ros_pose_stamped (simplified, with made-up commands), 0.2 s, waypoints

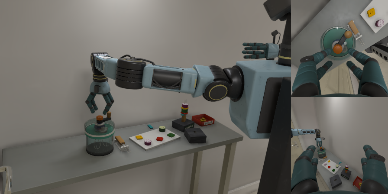R 420 -48 477, 40 91 -7, 92 -40 2, 112, tips 19 -66 131, 19 66 131, -19 66 131, -19 -66 131. L 376 617 204, 0 0 -100, -31 -95 0, 37, tips 19 27 131, 19 -26 131, -19 -26 131, -19 27 131. Base. Camera -729 581 648, 94 -14 -33, -13 -99 5
right_pose: {position: {x: 0.4196, y: -0.0482, z: 0.4769}, orientation: {x: -0.608, y: -0.408, z: -0.574, w: 0.366}}
right_gripper: {position: 0.1117}
right_thumb: {thumb_x: 0.0186, thumb_y: -0.0658, thumb_z: 0.1312}
right_index: {index_x: 0.0186, index_y: 0.0657, index_z: 0.1312}
right_middle: {middle_x: -0.0186, middle_y: 0.0657, middle_z: 0.1312}
right_ring: {ring_x: -0.0186, ring_y: -0.0657, ring_z: 0.1312}
left_pose: {position: {x: 0.3758, y: 0.6167, z: 0.2041}, orientation: {x: -0.987, y: 0.159, z: 0.002, w: 0.000}}
left_gripper: {position: 0.0371}
left_thumb: {thumb_x: 0.0190, thumb_y: 0.0269, thumb_z: 0.1310}
left_index: {index_x: 0.0186, index_y: -0.0264, index_z: 0.1313}
left_middle: {middle_x: -0.0186, middle_y: -0.0264, middle_z: 0.1309}
left_ring: {ring_x: -0.0186, ring_y: 0.0267, ring_z: 0.1310}
base: {forward: 0.0000, left: 0.0000, turn_left: 0.000}

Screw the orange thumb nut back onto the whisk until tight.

right_pose: {position: {x: 0.4197, y: -0.0478, z: 0.4770}, orientation: {x: -0.607, y: -0.408, z: -0.575, w: 0.366}}
left_pose: {position: {x: 0.3736, y: 0.6149, z: 0.2041}, orientation: {x: -0.998, y: 0.055, z: 0.002, w: -0.001}}
left_gripper: {position: 0.0372}
left_thumb: {thumb_x: 0.0190, thumb_y: 0.0270, thumb_z: 0.1310}
left_index: {index_x: 0.0186, index_y: -0.0265, index_z: 0.1313}
left_middle: {middle_x: -0.0186, middle_y: -0.0265, middle_z: 0.1309}
left_ring: {ring_x: -0.0186, ring_y: 0.0268, ring_z: 0.1309}
base: {forward: 0.0001, left: 0.0001, turn_left: 0.000}
